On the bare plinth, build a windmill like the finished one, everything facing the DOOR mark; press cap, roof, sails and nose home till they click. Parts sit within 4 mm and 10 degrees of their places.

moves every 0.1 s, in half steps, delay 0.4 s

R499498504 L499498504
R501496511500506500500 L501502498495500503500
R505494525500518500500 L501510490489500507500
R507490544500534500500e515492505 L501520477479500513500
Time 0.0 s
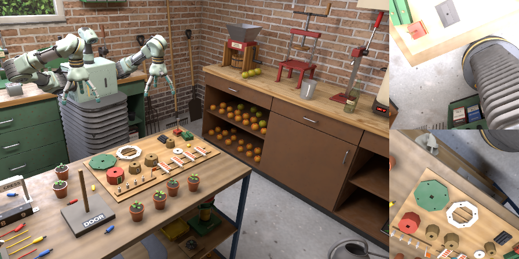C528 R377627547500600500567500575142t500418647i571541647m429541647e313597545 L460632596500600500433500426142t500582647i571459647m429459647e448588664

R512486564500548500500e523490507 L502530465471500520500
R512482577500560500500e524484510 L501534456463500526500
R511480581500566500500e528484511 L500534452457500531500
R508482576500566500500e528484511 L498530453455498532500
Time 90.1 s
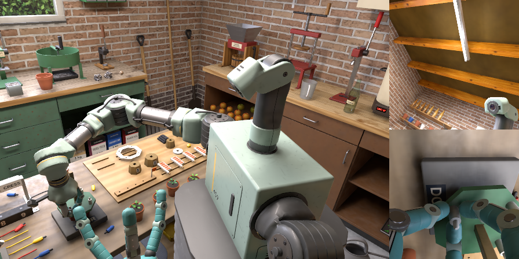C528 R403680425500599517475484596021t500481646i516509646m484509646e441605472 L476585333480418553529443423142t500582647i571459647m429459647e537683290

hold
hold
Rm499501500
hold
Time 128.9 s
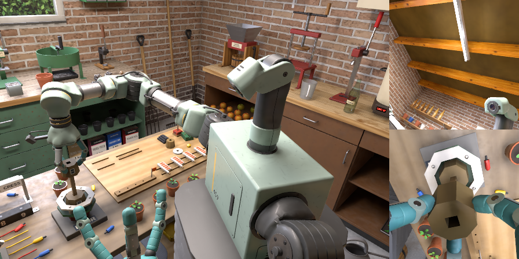C528 R403642438500600499503501600044t500469646i525515646m474515646e453588489 L476585333480418553529443423142t500582647i571459647m429459647e537683290

R502498499i478484488
hold
hold
R502518499
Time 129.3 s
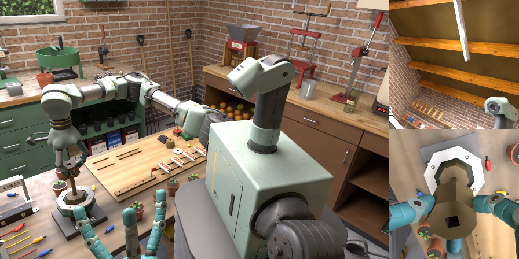C528 R403643438500600499503501600044t500469646i525515646m474515646e453589489 L476585333480418553529443423142t500582647i571459647m429459647e537683290

R502542499
R504570499
R502584501500502500500
R504586501
R504578501
R504558499
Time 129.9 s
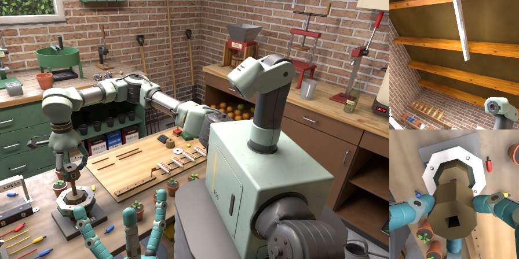C528 R403649438500600499503501600044t500469646i526515646m474515646e452592489 L476585333480418553529443423142t500582647i571459647m429459647e537683290

R502538499
R502518499
hold
hold
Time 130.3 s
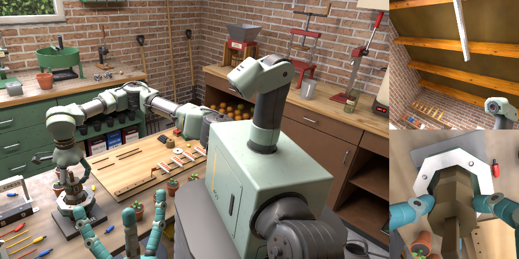C528 R403663438500600499504501600044t500469646i526515646m474515646e452599490 L476585333480418553529443423142t500582647i571459647m429459647e537683290

Rt500516494i483487492m517487492
Rt500506498i494495498m506496498
Rt500499500i501500500m499500500
Rt500498500i502501500m498501500
Rt500497500i502502500m498502500
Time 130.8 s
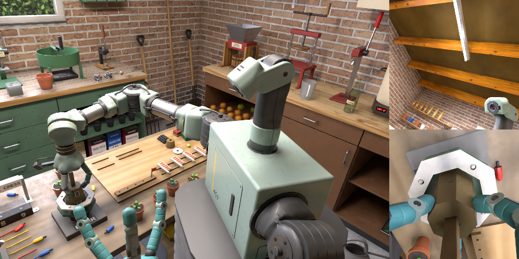C528 R403666438500600499504501600048t500467646i527515646m473515646e452600490 L476585333480418553529443423142t500582647i571459647m429459647e537683290

Rt500497500i503502500m497502500
hold
Ri503502500m497501500
Rm498501500
Rt500499500i502501500
R502492499m499501501
R502476499
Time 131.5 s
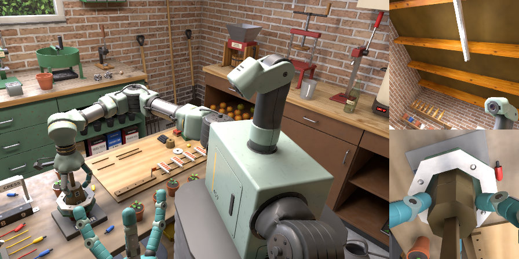C528 R403666438500600499504501600056t500464646i531518646m469518646e452601490 L476585333480418553529443423142t500582647i571459647m429459647e537683290

R502452499
R502420499
R502396499
R502388499
R502394499
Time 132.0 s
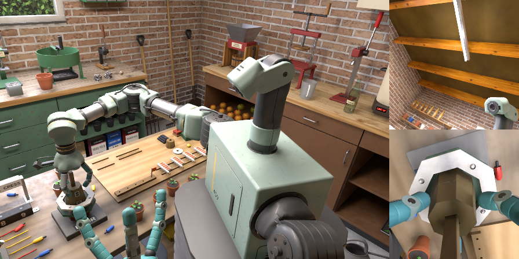C528 R403663438500600499504501600059t500463646i532519646m468519647e452599490 L476585333480418553529443423142t500582647i571459647m429459647e537683290

R502416499
R502440499
R502466499
hold
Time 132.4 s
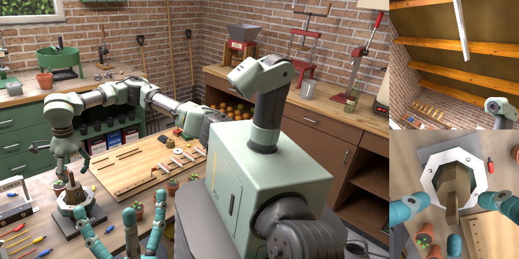C528 R403646438499600498504502600059t500463646i532519646m468519647e453591489 L476585333480418553529443423142t500582647i571459647m429459647e537683290

hold
hold
B499499499
B494495489
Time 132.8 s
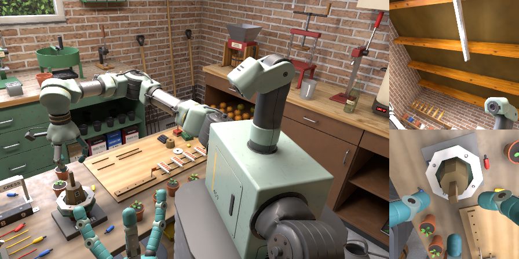C528 R403638438500600499504501600059t500463646i532519646m468519647e453587489 L476585333480418553529443423142t500582647i571459647m429459647e537683290

R504496499 B485488472
B477482456
B473479449
B475481454
B483487468
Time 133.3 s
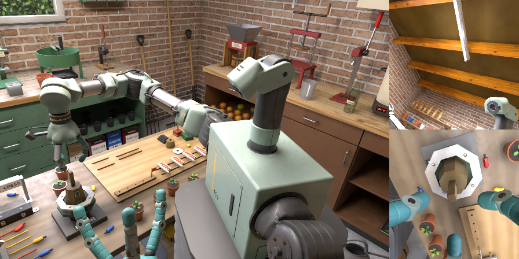C528 R405638441500600499506501600059t500463646i532519646m468519647e458587495 L475585335481417553527444422142t500582647i571459647m429459647e535683293

hold
hold
hold
hold
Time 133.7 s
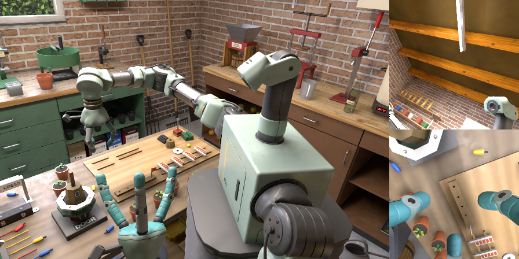C528 R423638473499600498519502598059t500463646i532519646m468519647e481587515 L480584359489418556517443420142t500582647i571459647m429459647e532683305

hold
hold
hold
hold
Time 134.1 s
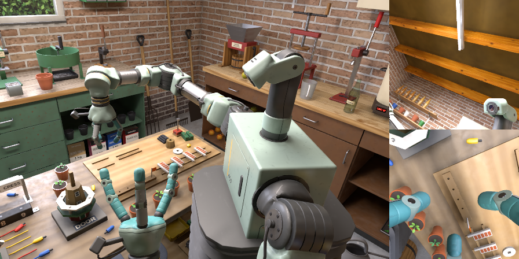C528 R423638472500600499520501598059t500463646i532519646m468519647e480586514 L477585356488417555516444419142t500582647i571459647m429459647e531683306

hold
hold
hold
hold
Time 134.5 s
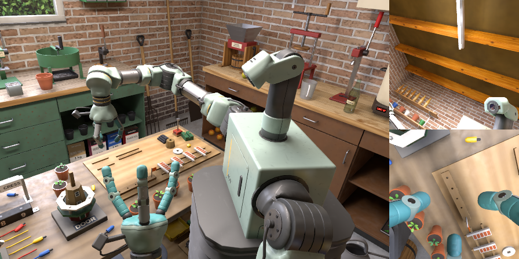C528 R424638474499600498520502598059t500463646i532519646m468519647e481587515 L479585359489418556516443419142t500582647i571459647m429459647e531683306

R514504517500504500500t500501501i499499501m502499500
R523514534500510500500t500502500i496498500m505497499
R538528562500518500500t500510498i487493497m514492496
R548538582500522500500t500504499i495497499m505497499
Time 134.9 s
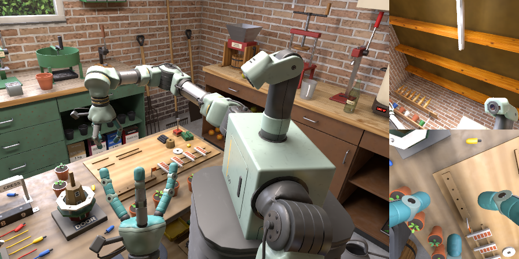C528 R423638473500600499520501598059t500463646i532519646m468519647e481587515 L478585358489418555516443419142t500582647i571459647m429459647e531683305

R561548602500528500500t500499501i503502501m496502501 L502498499
R567554615500530500500
R571556622500534500500
R573556623502534501500
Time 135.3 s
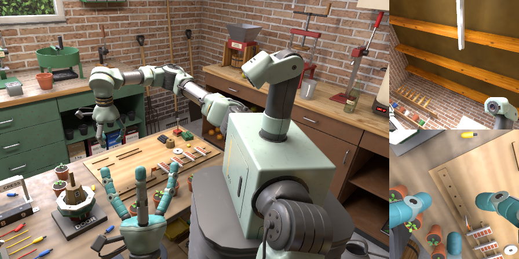C528 R427641480500600499526501596043t500469645i525515645m476514645e487590521 L478585358489418555516443419142t500582647i571459647m429459647e531683306

R573556623502534499500
R574556621502534499500
R571556622501534498500
R571556622500534500500
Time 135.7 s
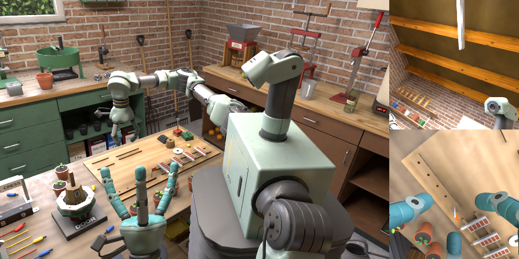C528 R438651499499600499543502590053t500466647i530517647m470517646e504597533 L478585358489418556516443419142t500582647i571459647m429459647e531683305

R571556622500534500500
R573556623502534501500
R573556623502534501500
R571556622502534501500
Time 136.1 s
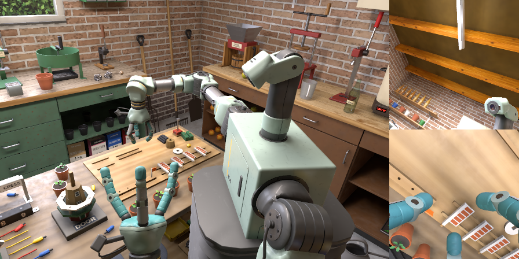C528 R451661520500600499561501579054t500466647i530518647m470517647e521602539 L478585358489418555516443419142t500582647i571459647m429459647e531683305

R571554618500532500500e547514502
R566550612502530501500
R559544600502526501500
R550536582502524501500
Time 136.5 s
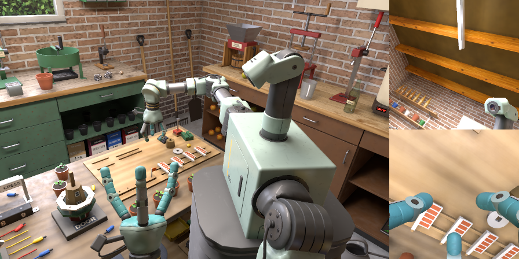C528 R463671541499600499575501566054t500466647i530518647m470517647e535604541 L478585358489418556516443419142t500582647i571459647m429459647e531683305

R538526562502518501500
R527516542502512501500
R516508522
hold
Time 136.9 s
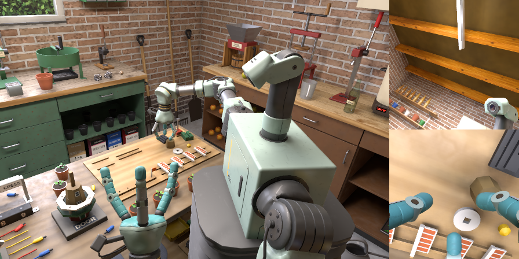C528 R474680560499600500586501552054t500466647i530518647m470517647e540606541 L478585358489418555516443419142t500582647i571459647m429459647e531683305

R504498501500502500500
hold
hold
R502516494501500498500
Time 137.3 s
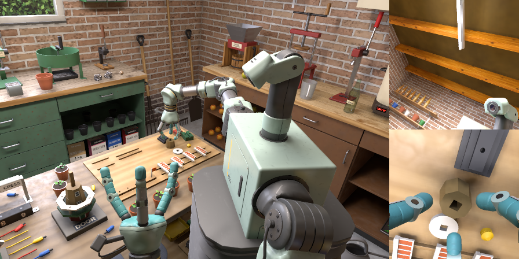C528 R478684568499600500589501546054t500466647i530518647m470517647e541606541 L478585358489418555516443419142t500582647i571459647m429459647e531683305

R502534492
R502544492
R501540496
R502524499
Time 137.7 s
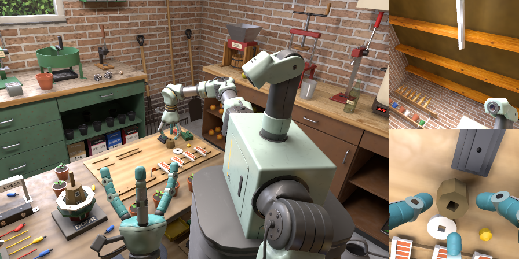C528 R478684568499600500589500545054t500466647i530518647m470517647e541606541 L478585358489418555516443419142t500582647i571459647m429459647e531683305

R502510499
hold
hold
Rt500505500i496498500m504498500
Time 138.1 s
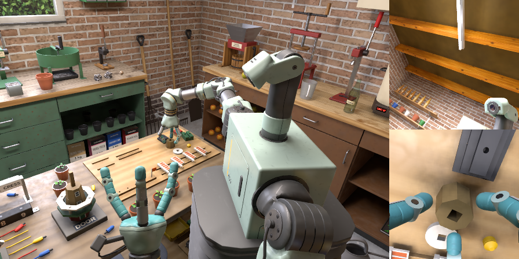C528 R478691567501600500589499545054t500466647i530518647m470517647e538606541 L478585358489418555516443419142t500582647i571459647m429459647e531683305

Rt500511500i490494500m510494500
Rt500506498i493496498m507496498
Rt500503500i498498500m502499500
Rt500506498i493496498m506497498
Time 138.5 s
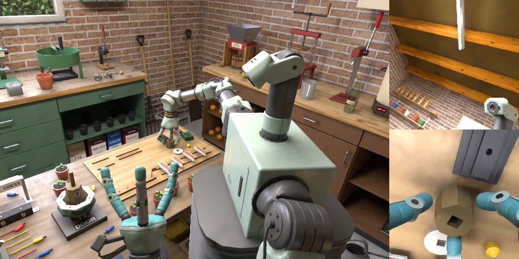C528 R478692567500600500589500545053t500466647i530518647m470517647e538606541 L478585358489418555516443419142t500582647i571459647m429459647e531683305

Rt500515495i483490493m516491493
Rt500521491i474485486m525485487
Rt500522490i474484485m526484485
hold
Rm525485486
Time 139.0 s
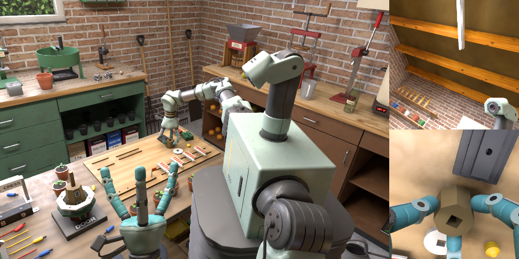C528 R478692567500600500589500545039t500474646i524514647m476514646e538606541 L478585358489418555516443419142t500582647i571459647m429459647e531683305

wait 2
R499478491
R493460481500504500500
R477442451500512500500
R459436421498522499500
R442430394498530499500
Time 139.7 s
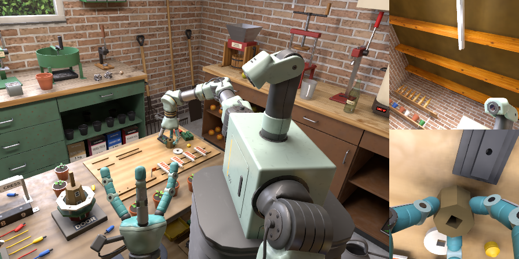C528 R478692567500600500589500545036t500474646i522514646m477513646e538606541 L478585358489418555516443419142t500582647i571459647m429459647e531683305

R434426379498534499500
R432420374499536498500
R432418374499536498500
R434416375499536498500
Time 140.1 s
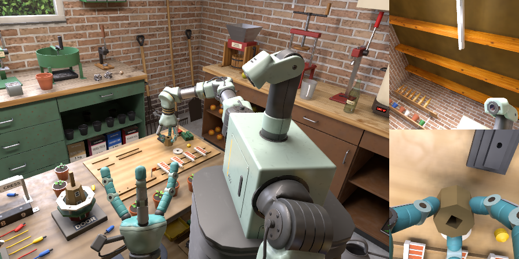C528 R473684559500600500593500538036t500475646i523514646m477513646e538605541 L479585358489418555516443419142t500582647i571459647m429459647e531683305

R434416375500536500500m524484486
R434416373500536500500
R434416373500536500500e404468473 Le498498501
R434418373498536499500
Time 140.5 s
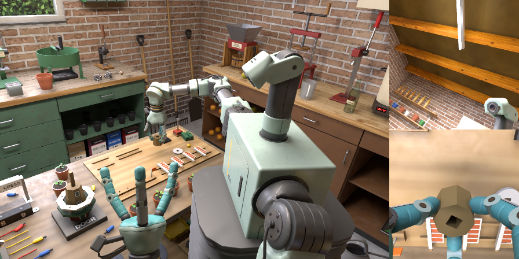C528 R461671538501600499598499518036t500474646i523514646m477513646e529603540 L478585358489418555516443419142t500582647i571459647m429459647e531683306

R432418374500536500500
R432422373501536498500
R431426370501536498500
R430432368500538500500
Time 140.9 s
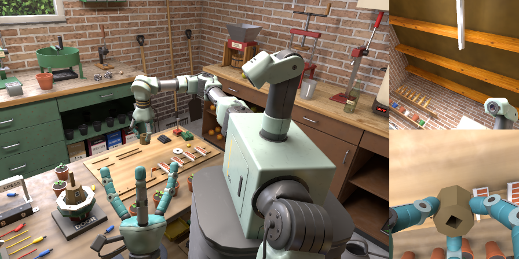C528 R449657517501600499600499496036t500474646i522514646m477513646e514599537 L478585358489418555516443419142t500582647i571459647m429459647e531683306

R430438366500538500500
R429444363500538500500
R428452361500538500500
R426462360501540502500
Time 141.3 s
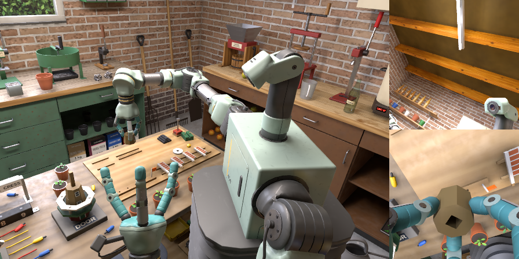C528 R437644495502600499597498475036t500474646i522514646m477513646e495592527 L478585358489418555516443419142t500582647i571459647m429459647e531683306

R426472360501540502500i476483486
R426484360501538502500
R428494365501536502500
R436506380501532502500
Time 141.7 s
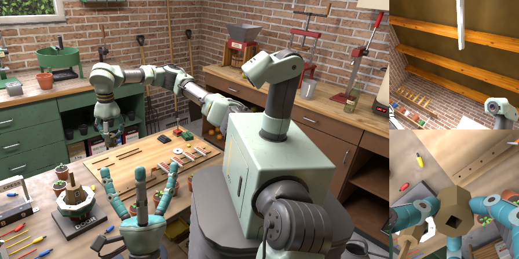C528 R424635472502600499589498454036t500474646i522514646m477513646e477587511 L478585358489418555516443419142t500582647i571459647m429459647e531683306

R449512401501528502500
R466518433499520502500
R481520459
R493514483
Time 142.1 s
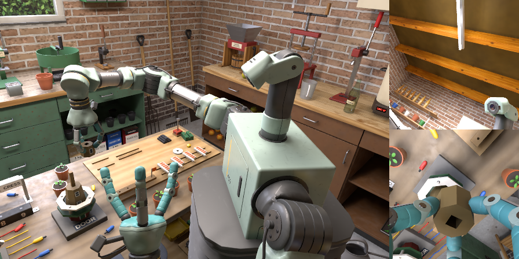C528 R410633449501600500576499435036t500474646i523513646m477513646e463585491 L478585358489417555516443419142t500582647i571459647m429459647e531683306

hold
hold
Rm524483487
hold
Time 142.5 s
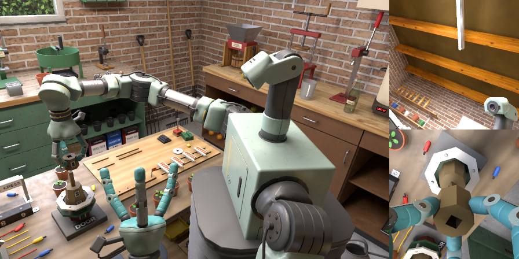C528 R404637438501600500568499427036t500474646i523513646m477513646e458588481 L478585358489417555516444419142t500582647i571459647m429459647e531683306

hold
R502500499502502501500
R502502499
R502506499504502499500
